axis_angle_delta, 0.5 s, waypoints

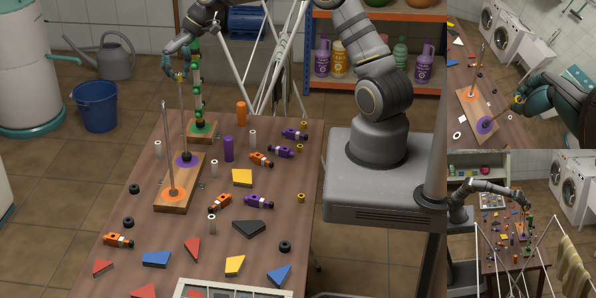R 569 -116 304, -6 16 -98, 93 38 0, 12, tips 13 26 104, 21 50 106, 5 51 104. Base. Camera 158 1237 1069, 18 -79 -58, -98 -19 -4

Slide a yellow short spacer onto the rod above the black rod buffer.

position: 0.1 -0.1 -6.2; rotation: 0.93 0.38 0.00 12.1; gripper: 0.0; thumb: 0.0 1.0 -0.3; index: -0.1 -0.6 -0.2; middle: 0.0 -0.2 -0.1
base: 0.0 0.0 0.0
